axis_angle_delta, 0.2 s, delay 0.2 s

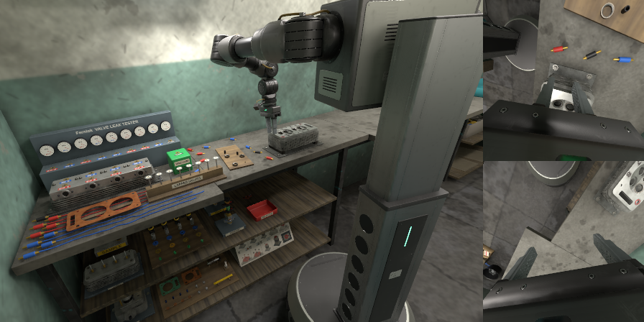R 450 -260 1102, 0 0 -100, 48 88 0, 110. L 460 202 926, -15 -3 -99, 96 25 -15, 34. Base. Camera -598 597 1341, 87 -19 -45, -24 -97 -6

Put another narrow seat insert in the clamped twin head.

right position: 0.0 0.0 0.0
left position: -2.9 9.6 -1.8; rotation: 0.25 -0.97 0.03 4.2
base: 0.0 0.0 0.0
